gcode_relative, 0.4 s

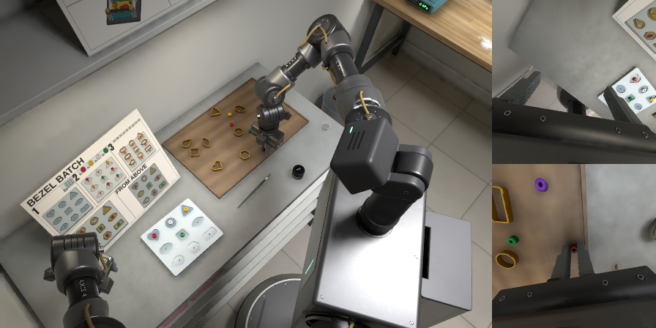R 328 -462 26, 0 0 -100, -93 38 0, 13. L 603 193 190, 0 0 -100, 0 -100 0, 110. Base. Camera 223 358 1267, 11 -51 -86, -96 -27 4

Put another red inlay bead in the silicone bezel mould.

T1 G91 G1 X20.1 Y45.6 Z38.0 A0.0 B0.0 C0.0 S9.5
